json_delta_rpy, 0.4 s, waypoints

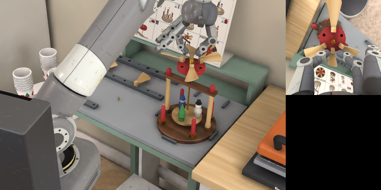R 651 -195 306, -7 8 -99, -25 96 9, 19, tips 0 -23 176, 30 109 169, 0 20 178, -30 111 168. Camera -658 -502 1095, 76 28 -59, 35 -94 2

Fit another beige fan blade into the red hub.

{"arm": {"position": {"x": -1.0, "y": 0.6, "z": 2.3}, "rotation": {"roll": 0.0, "pitch": 0.1, "yaw": 0.0}, "thumb": {"thumb_x": 0.0, "thumb_y": -0.4, "thumb_z": 0.0}, "index": {"index_x": 0.0, "index_y": 15.2, "index_z": -11.7}, "middle": {"middle_x": 0.0, "middle_y": 0.2, "middle_z": 0.0}, "ring": {"ring_x": 0.0, "ring_y": 13.2, "ring_z": -10.5}}}
